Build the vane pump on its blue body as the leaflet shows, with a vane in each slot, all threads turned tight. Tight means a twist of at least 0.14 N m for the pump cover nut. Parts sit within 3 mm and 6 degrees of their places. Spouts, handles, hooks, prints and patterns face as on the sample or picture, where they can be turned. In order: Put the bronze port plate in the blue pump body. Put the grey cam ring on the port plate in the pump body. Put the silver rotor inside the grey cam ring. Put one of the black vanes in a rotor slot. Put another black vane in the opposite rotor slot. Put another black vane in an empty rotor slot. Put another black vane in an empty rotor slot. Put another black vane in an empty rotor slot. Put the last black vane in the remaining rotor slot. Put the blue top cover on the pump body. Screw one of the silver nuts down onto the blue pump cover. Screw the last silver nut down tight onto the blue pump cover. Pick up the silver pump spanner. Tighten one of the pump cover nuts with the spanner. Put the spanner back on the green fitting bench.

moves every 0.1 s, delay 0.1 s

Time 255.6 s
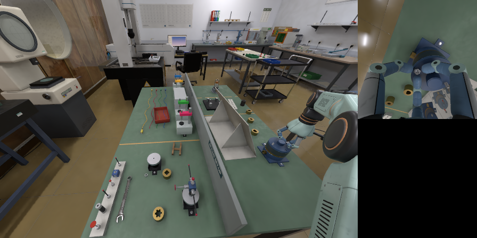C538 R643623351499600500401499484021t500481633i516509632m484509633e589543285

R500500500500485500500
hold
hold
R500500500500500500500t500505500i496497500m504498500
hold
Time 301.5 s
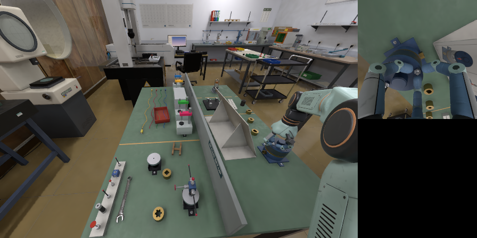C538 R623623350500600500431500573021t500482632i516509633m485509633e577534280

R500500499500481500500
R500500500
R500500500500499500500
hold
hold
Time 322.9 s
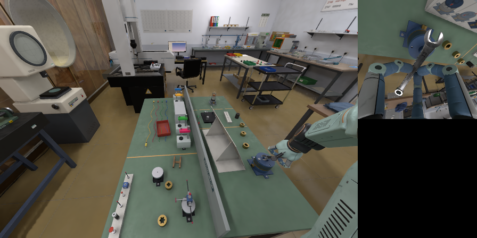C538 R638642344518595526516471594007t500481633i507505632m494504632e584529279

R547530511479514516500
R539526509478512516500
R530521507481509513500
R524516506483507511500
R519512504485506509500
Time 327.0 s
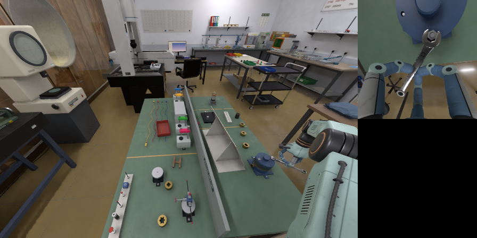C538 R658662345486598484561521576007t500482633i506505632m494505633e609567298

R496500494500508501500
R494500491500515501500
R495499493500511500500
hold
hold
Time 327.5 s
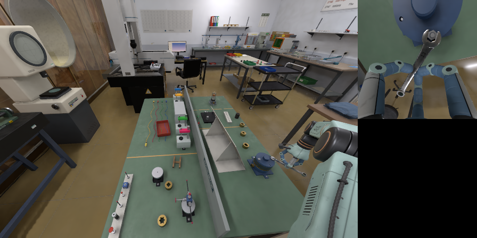C538 R657662343484598487571521567007t500482633i506506632m494506633e609564297

hold
R496500495500508500500
R493500492500515500500
R494500493500511500500
hold
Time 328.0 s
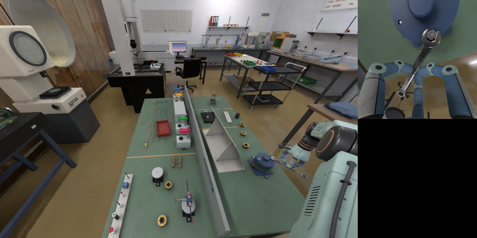C538 R655662342483598489579520557007t500482633i506506632m495506633e608562295

hold
R494500495500508501500
R491500492500515501500
R492499493500511500500t500508496i491492493m509492493
hold
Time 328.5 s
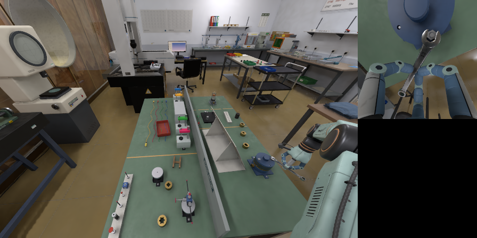C538 R654662340481598491586521546007t500482633i506506632m495506633e608559294

hold
hold
R494500496500508501500
R490500494500514501500
R492500495500510500500
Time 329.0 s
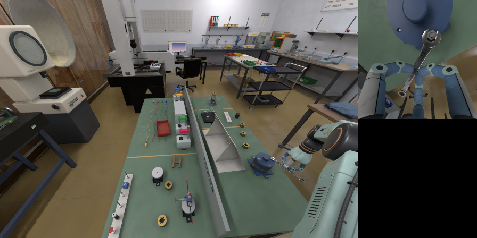C538 R652662339480598493590521538007t500483633i506507633m495507633e607557292

R495501497500504500500
hold
hold
R493500497500506500500
R490500496500511500500
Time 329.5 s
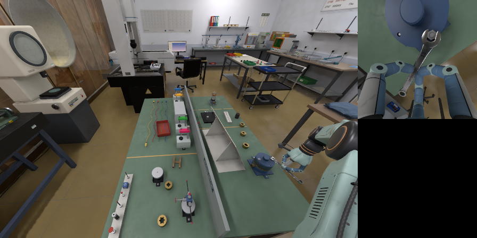C538 R651662338480598495593521531007t500483633i506507633m495507633e606555292

R492500496
R494500498
R496500499500501501500
hold
hold
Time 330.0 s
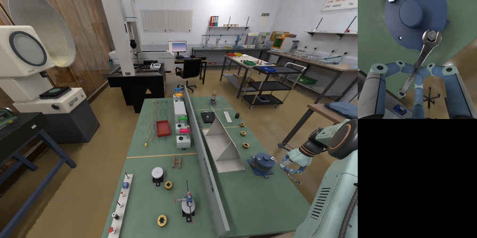C538 R649662338479598497595521523007t500483633i506507633m495507633e606554291

R492500498499505500500
R489500497500510500500
R491500497500508500500t500508495m510490492
hold
hold
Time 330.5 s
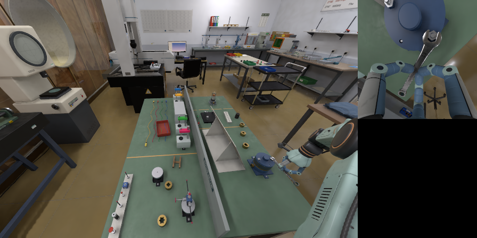C538 R648662337480598498597520513007t500484633i506507633m495508633e605552290

hold
R492500499500505501500
R489500498500509501500
R490500499500507500500
hold
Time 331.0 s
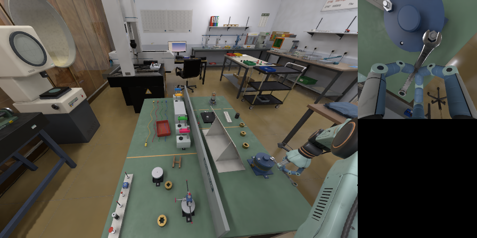C538 R646662337479598500598521505007t500484634i506507633m495508633e604550290

R495501500
hold
R495501500500501501500
R491500500500506500500
R488500499500510500500
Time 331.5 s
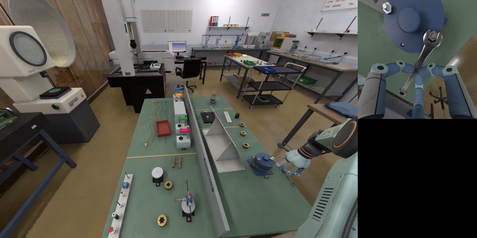C538 R645662336479598501598521502007t500484634i506508633m495508633e603549289

R490500500500508501500
hold
hold
R492500500500505500500
R489500500500510500500
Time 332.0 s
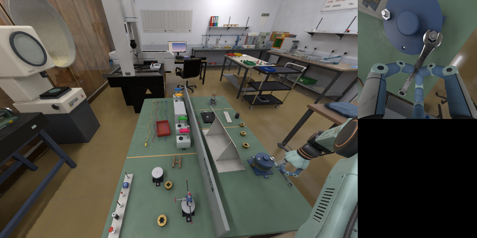C538 R644662336479598503598521492007t500484634i506508633m495508634e602548289

R489500501500508500500
hold
hold
R495501501
R494501501500501501500
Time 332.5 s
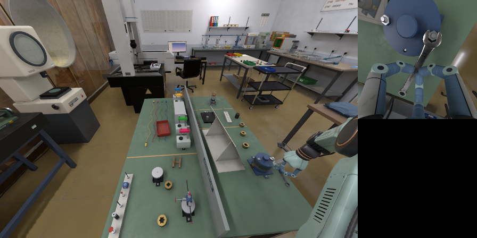C538 R642662336480598505597520484007t500484634i506508633m495508634e601547288

R491500501500506501500
R489500502500510500500
R490500502500507500500
hold
hold
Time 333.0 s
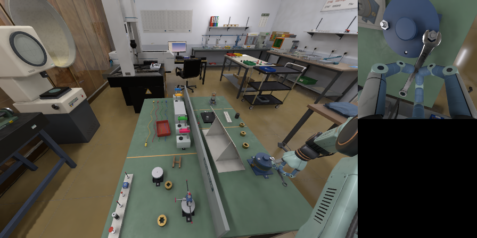C538 R640662336481598507594520474008t500485633i506508633m495508634e600545288

hold
R491500502500506500500
R488501503500510500500
R489501503500507501500
hold
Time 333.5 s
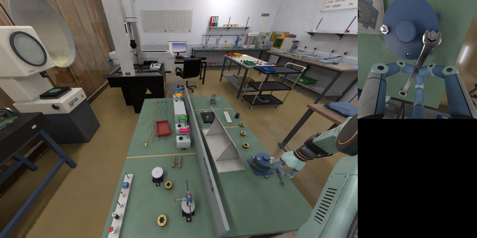C538 R638662337481598508591521465007t500485633i506508633m495508634e599544288

hold
R497500502500500500500
R496500502500501500500
R493500503500506500500
R491500503500509500500
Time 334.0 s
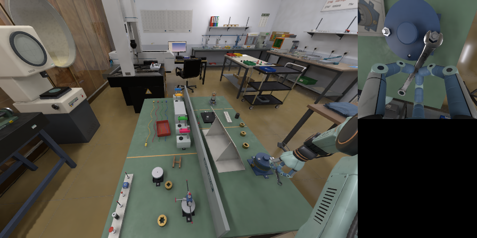C538 R638662337481598509590521461007t500485633i506508633m495508634e599544287

R492500503500507500500
hold
hold
hold
R500500501500496500500
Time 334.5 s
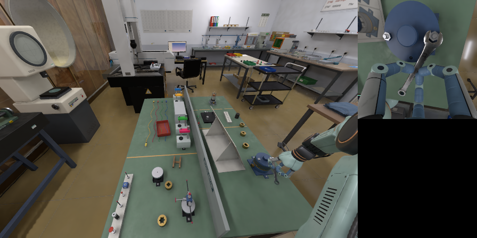C538 R636662337482598510587521456007t500485633i506508633m495508634e598543287

R503500500500493500500
R505500499500490500500
R506500499500489500500
R505500499500493500500t500509494i491491492
R502500500
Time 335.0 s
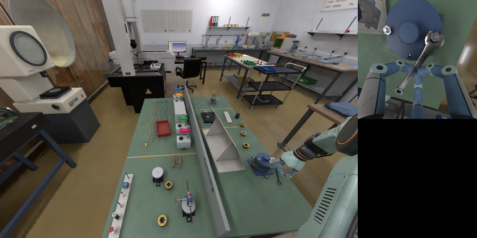C538 R639662337480598507593521469006t500482634i506506633m494505634e600545287

hold
hold
R500500497
R500500493
R499499490
R498498488500498500500
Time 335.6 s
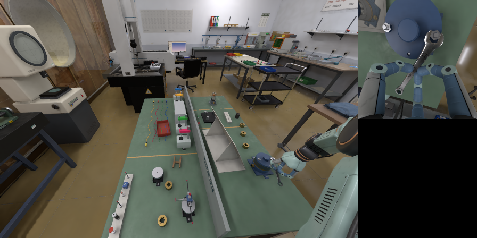C538 R639662335480598507593521470006t500482634i506505633m495505634e600544286

R497496483501493499500
R495494481501489499500
R490494486499486501500
R484496493496483502500
R480497500495483503500
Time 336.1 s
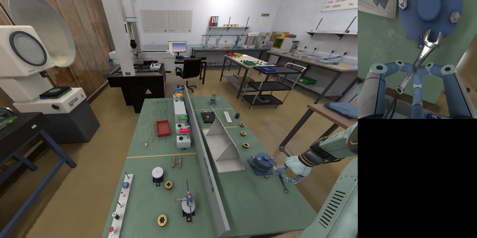C538 R635660327479598504597521487005t500482635i506503632m495503633e597540284

R479498505495485503500
R484500509496490503500
R491501510498496502500
R496501507
hold
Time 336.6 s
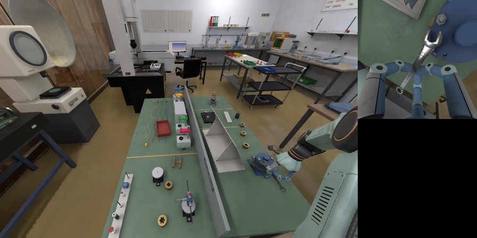C538 R627659330475597493597525504005t500482635i506503632m495503633e595542288

hold
hold
R500499500497502505500
R499498501493504511500
R499498502492504513500
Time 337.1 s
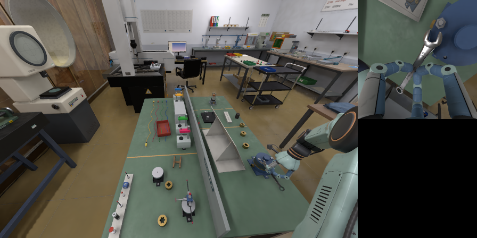C538 R626659331467594489594533500005t500482635i506503632m495503633e598545290

R500499502492504513500
R500500501492505512500
R500501501493504511500
R500501500496502507500
hold
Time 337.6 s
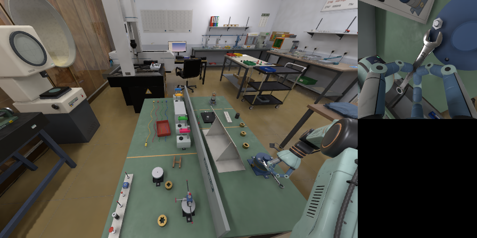C538 R626659331448583481586550488005t500482635i506503632m495503633e605556294

hold
hold
hold
R500499502500499497500
R500499504500498495500
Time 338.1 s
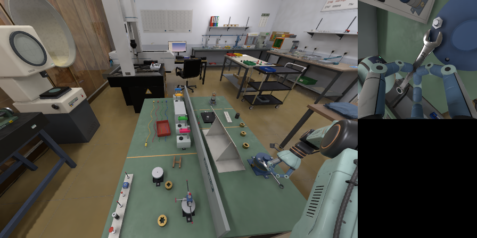C538 R626659331450584480586549489005t500482635i506503632m495503633e605556294

R499499505500498496500
R499500505
R499500505
R499500505
R498500505
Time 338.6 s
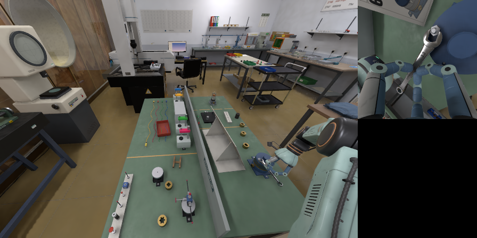C538 R625659334453586479588546490005t500482635i506503632m495503633e603556295

R498500504
hold
R500499501
hold
hold
R499500500500501500500
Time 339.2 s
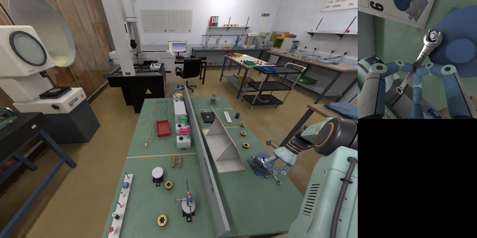C538 R625659335453586479588546490005t500482635i506503632m495503633e603556296

R497501500500504500500
R495501499500507500500
R494500499500509500500
R493500499500510500500
R492500499500509500500i490494493
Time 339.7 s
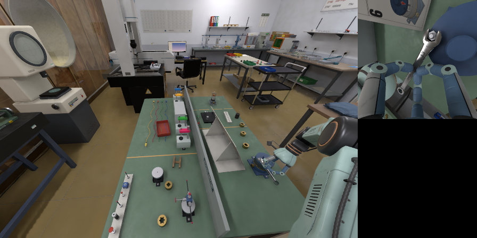C538 R623659335451586486586546478005t500482635i506504632m495504633e602553294

R494500500500505500500
R496500500
hold
hold
R493500500499507500500
R489500500500513500500
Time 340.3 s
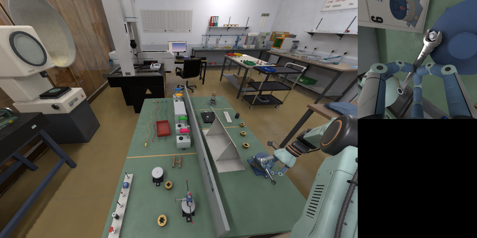C538 R621659335450586489585546474005t500482635i506504632m495504633e601552293

R488500501500515500500
R488500502500515500500
R488500503500515500500
R488500503500515500500
R492501502500509500500
